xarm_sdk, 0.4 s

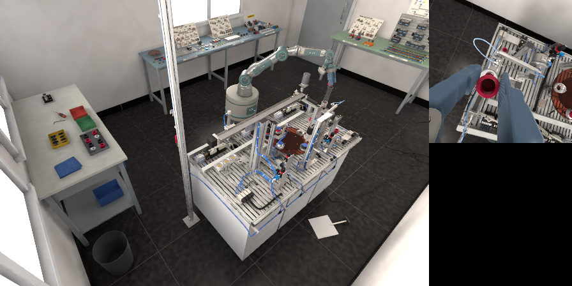R 692 382 1204, 41 1 -91, 7 -100 3, 37. Base. Camera 1521 -1584 2240, -57 46 -68, 62 78 0
arm.set_servo_cartesian([692.2, 381.8, 1203.6, 178.4, -24.2, 4.7])
arm.set_gripper_position(351)
base.move(0.0, 0.0, 0.0)

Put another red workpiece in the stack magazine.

arm.set_servo_cartesian([702.1, 386.7, 1182.2, 178.5, -24.7, 4.8])
arm.set_gripper_position(295)
